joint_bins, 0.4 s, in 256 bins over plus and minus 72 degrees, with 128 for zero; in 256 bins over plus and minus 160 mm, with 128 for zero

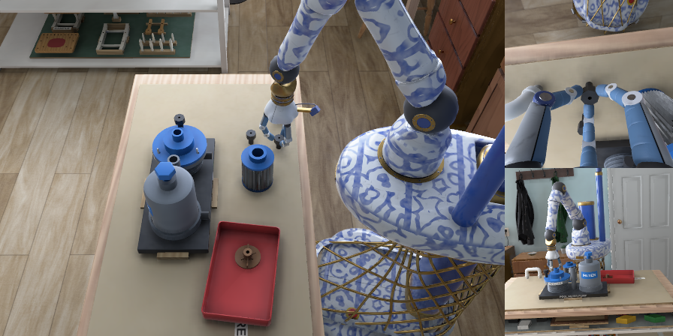R joints 15 33 0 128 1 19 -83, 401 -96 857, 0 0 -100, 39 92 0, 25, tips 0 -19 147, 18 10 147, -18 10 147. Torso joints 581. Base. Camera 268 817 1874, 14 -60 -78, -97 -23 0

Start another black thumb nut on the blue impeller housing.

127 118 129 127 127 139 120 13 128 139 122 115 120 119 140 121 120 128 128 128 128
